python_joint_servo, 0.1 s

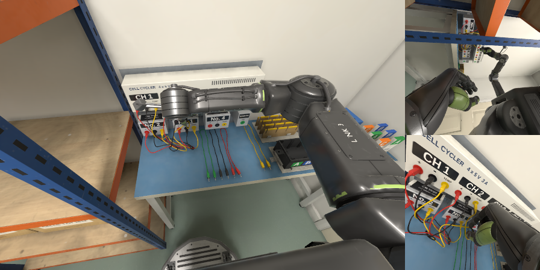R joints 90 15 -92 102 44 -96 97, 523 -9 213, 15 -5 -99, 96 -22 16, 1, tips 15 35 124, 16 58 126, 6 43 74, -10 41 66, -21 39 59. L joints -45 13 12 77 145 -104 -17, 70 213 47, -6 -74 66, -96 22 15, 10, tips 15 -34 125, 21 -59 126, 4 -59 126, -13 -60 122, -28 -62 109. Torso joints 441. Base. Head -9 49. Camera 97 -10 608, 65 -10 -75, -15 -99 0
right.servo_j([1.573, 0.270, -1.604, 1.778, 0.773, -1.670, 1.699])
right.gripper.move(0.001)
right.move_thumb(0.015, 0.035, 0.124)
right.move_index(0.016, 0.058, 0.126)
right.move_middle(0.006, 0.043, 0.074)
right.move_ring(-0.010, 0.041, 0.066)
right.move_little(-0.021, 0.039, 0.059)
left.servo_j([-0.789, 0.220, 0.218, 1.342, 2.528, -1.818, -0.296])
left.gripper.move(0.010)
left.move_thumb(0.015, -0.034, 0.125)
left.move_index(0.021, -0.059, 0.126)
left.move_middle(0.004, -0.059, 0.126)
left.move_ring(-0.013, -0.060, 0.122)
left.move_little(-0.028, -0.062, 0.109)
torso.move(0.441)
base.move(0.000, 0.000, 0.000)
head.move(-0.149, 0.848)

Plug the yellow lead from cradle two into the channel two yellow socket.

right.servo_j([1.539, 0.236, -1.625, 1.695, 0.734, -1.618, 1.683])
right.gripper.move(0.000)
right.move_thumb(0.015, 0.037, 0.124)
right.move_index(0.016, 0.057, 0.126)
left.move_little(-0.028, -0.061, 0.109)
